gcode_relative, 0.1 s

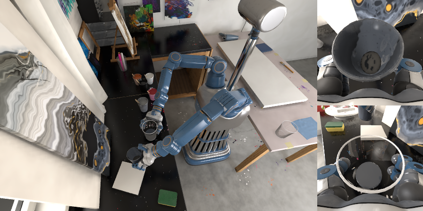R 604 213 96, 47 78 -41, 86 -51 0, 81, tips 0 -52 116, 15 52 117, -16 50 117. L 691 411 155, 78 -8 -62, -18 -98 -10, 53, tips 0 38 116, 15 -39 118, -15 -36 117. Camera 604 714 972, -7 -61 -79, -99 16 -3

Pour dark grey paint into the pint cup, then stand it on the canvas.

T1 G91 G1 X-0.3 Y-0.6 Z-0.7 A0.0 B0.0 C0.0 S66.0
T2 G91 G1 X11.5 Y8.6 Z-5.2 A-1.3 B-0.9 C3.8 S38.1
